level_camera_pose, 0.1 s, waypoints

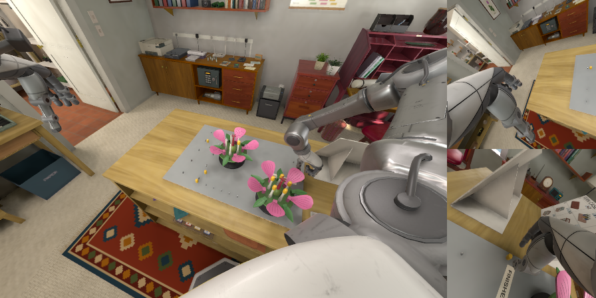R 393 601 412, 0 100 0, 90 0 -44, 19, tips 14 26 134, 16 75 135, 7 47 80, -11 43 71. L -398 211 323, 0 100 0, 42 0 -91, 104, tips 9 10 133, 25 -112 135, 6 -113 135, -11 -113 131. Base. Head -25 47. Camera 694, 0 73 68, 100 0 0
R598650353500600500590500456019t500500500i500500500m500500500r500500500 L401553331500600500542500409104t500500500i500500500m500500500r500500500 B500500500 E500500

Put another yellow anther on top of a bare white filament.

R600659353500600500588500452019t499500500 L400553331 E496500
